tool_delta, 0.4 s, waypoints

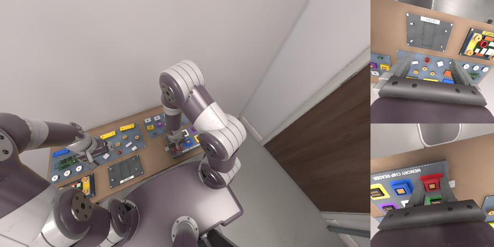R -51 697 293, 0 100 0, -90 0 -43, 39. L -366 574 188, 0 100 0, -90 0 -43, 94. Base. Camera 738, 0 84 55, 100 0 0

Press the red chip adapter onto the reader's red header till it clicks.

R500500499500499500515 L500500500 B500500500
